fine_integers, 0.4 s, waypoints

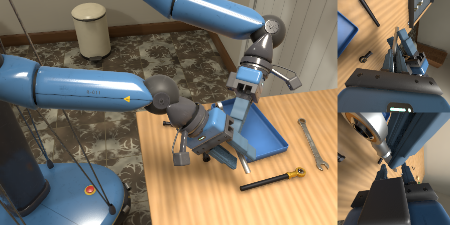R 658 87 102, 75 21 -63, 61 14 78, 42. L 623 132 134, 2 -77 -63, -3 -63 77, 11. Camera 715 -350 627, -34 64 -69, 88 47 0
65761,8743,10179,15090,19316,9402,4168,62336,13183,13394,22568,-254,427,1068

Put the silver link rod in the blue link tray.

65139,8567,10683,15091,19319,9399,4168,62312,13168,13436,22553,-270,432,46
